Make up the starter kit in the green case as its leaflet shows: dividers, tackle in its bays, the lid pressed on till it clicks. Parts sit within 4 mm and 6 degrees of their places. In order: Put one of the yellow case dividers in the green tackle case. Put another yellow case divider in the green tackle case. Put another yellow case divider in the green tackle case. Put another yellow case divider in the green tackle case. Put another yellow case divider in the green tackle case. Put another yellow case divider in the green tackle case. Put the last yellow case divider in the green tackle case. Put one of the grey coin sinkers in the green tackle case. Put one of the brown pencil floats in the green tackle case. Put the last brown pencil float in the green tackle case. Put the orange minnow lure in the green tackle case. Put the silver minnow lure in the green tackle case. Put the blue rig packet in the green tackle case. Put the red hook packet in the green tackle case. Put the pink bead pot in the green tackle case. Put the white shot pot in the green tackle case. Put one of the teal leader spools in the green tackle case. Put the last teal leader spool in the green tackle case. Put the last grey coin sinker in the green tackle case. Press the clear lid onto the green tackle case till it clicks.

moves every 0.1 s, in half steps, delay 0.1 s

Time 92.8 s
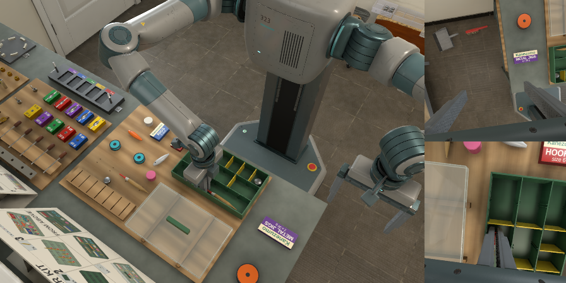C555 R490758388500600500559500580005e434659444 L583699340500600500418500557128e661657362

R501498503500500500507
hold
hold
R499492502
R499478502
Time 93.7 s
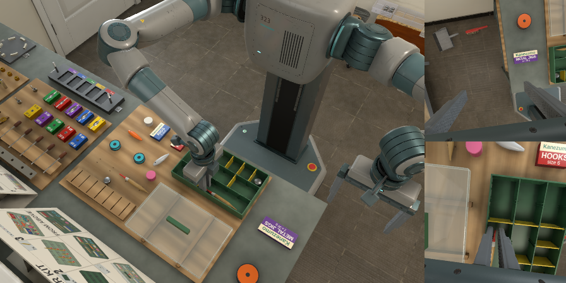C555 R489750388500600500559500580012e434653446 L583699340500600500418500557128e661657362

R417452519500498500500
R390466525
R376478527500498500504
R369488530
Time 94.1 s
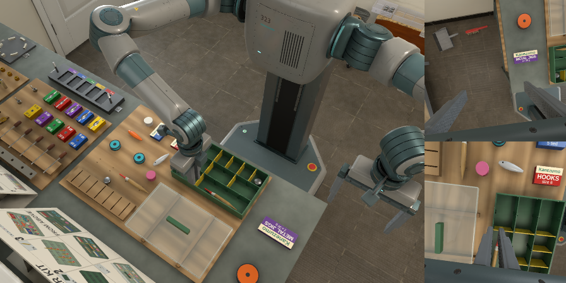C555 R476744390500600500559500581014e425650456 L582699340500600500418500557128e661657362

R367494529500498500500e445504574
R367498529e452502571
R367500529500498500500e456508569
R366502531e459514569
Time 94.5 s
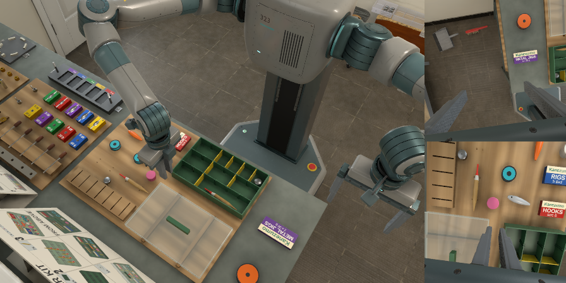C555 R452743395500600500558500582016e416651469 L583699340500600500418500557128e661657362

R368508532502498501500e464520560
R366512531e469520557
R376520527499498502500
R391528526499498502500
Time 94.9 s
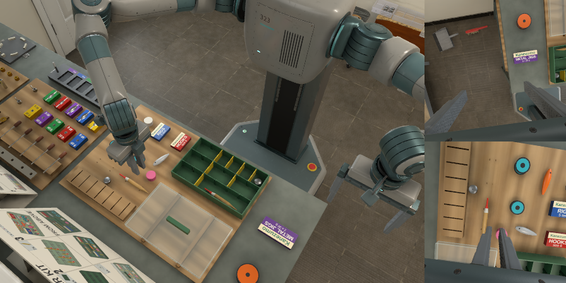C555 R430745400500600500557499582016e410654479 L583699340500600500418500557128e661657362

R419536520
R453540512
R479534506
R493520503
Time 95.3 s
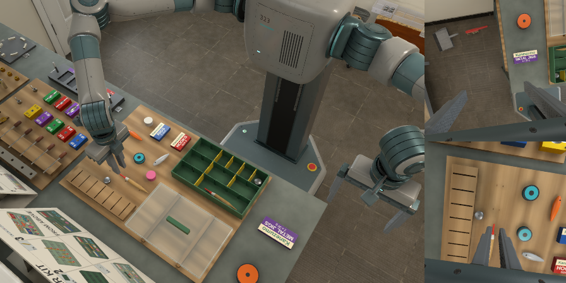C555 R420751402500600500556500583016e408658483 L582699341500600500418500557128e661657362

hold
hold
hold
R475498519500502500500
